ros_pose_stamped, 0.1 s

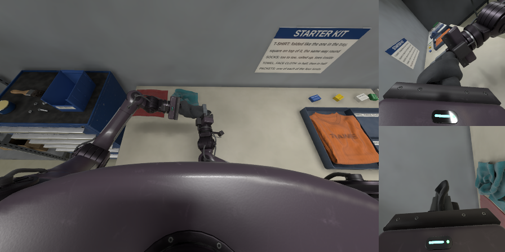R 517 -78 251, 100 1 1, 1 24 -97, 7. L 486 -17 265, 0 -97 -24, -71 17 -68, 9. Base. Head 0 63. Camera 118 1 814, 45 0 -89, 0 -100 0
right_pose: {position: {x: 0.5167, y: -0.0779, z: 0.2513}, orientation: {x: -0.436, y: 0.553, z: -0.436, w: 0.560}}
right_gripper: {position: 0.0067}
left_pose: {position: {x: 0.4862, y: -0.0171, z: 0.2654}, orientation: {x: 0.304, y: -0.727, z: 0.568, w: 0.236}}
left_gripper: {position: 0.0090}
base: {forward: 0.0000, left: 0.0000, turn_left: 0.000}
head: {pan: -0.001, tilt: 1.100}

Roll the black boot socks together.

right_pose: {position: {x: 0.5168, y: -0.0783, z: 0.2514}, orientation: {x: -0.436, y: 0.553, z: -0.437, w: 0.560}}
right_gripper: {position: 0.0058}
left_pose: {position: {x: 0.4864, y: -0.0179, z: 0.2655}, orientation: {x: 0.304, y: -0.728, z: 0.568, w: 0.235}}
left_gripper: {position: 0.0095}
base: {forward: 0.0000, left: -0.0001, turn_left: 0.000}
head: {pan: 0.001, tilt: 1.099}
